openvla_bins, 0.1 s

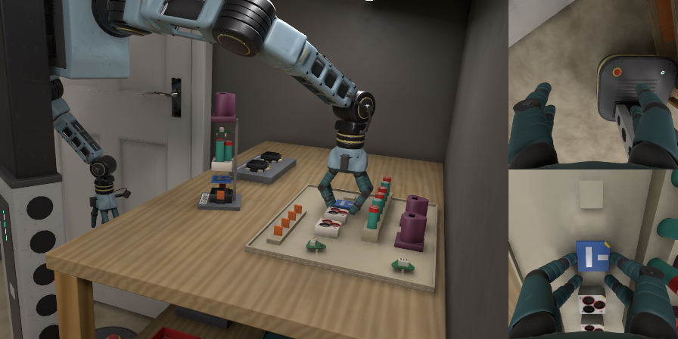R 200 78 1015, -4 96 28, 93 14 -34, 41, tips 19 -28 131, 19 29 131, -19 24 130, -19 -24 130. L -503 203 1541, -5 96 27, 64 24 -73, 112, tips 19 66 131, 19 -66 131, -19 -66 131, -19 66 131. Base. Camera 1224, 5 -96 -27

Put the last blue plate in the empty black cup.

126 117 128 126 128 129 57 128 130 128 128 126 128 128 126 128 128 129 128 128 128 128 128 128 128 255 128 128 128 128 128 128 128 128 128 128 128 128 128 128 128
